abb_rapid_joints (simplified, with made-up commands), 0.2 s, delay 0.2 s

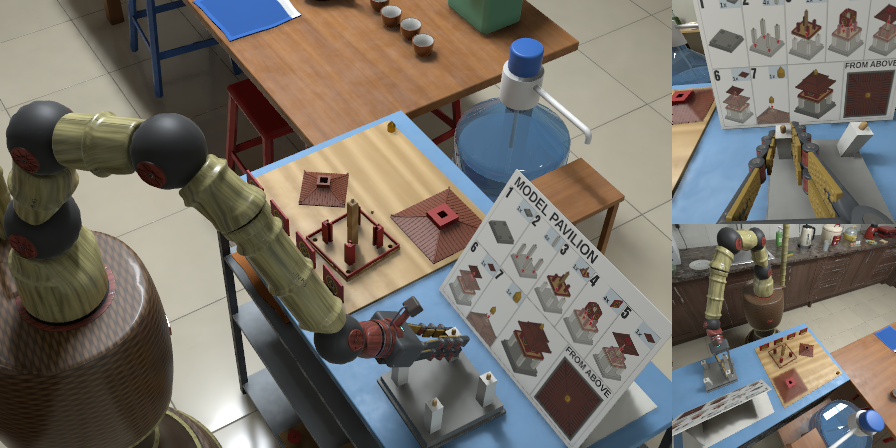R joints 47 16 51 79 -79 -41 -139, 634 -386 80, 82 6 -57, 6 -100 -1, 21. Torso joints 167. Camera 21 -1242 1507, 28 62 -73, 91 -42 -1
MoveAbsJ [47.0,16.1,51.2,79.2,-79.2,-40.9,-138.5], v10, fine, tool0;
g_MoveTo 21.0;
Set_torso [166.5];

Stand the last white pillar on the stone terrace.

MoveAbsJ [47.0,16.1,51.3,79.1,-79.1,-40.7,-138.7], v10, fine, tool0;
g_MoveTo 36.2;
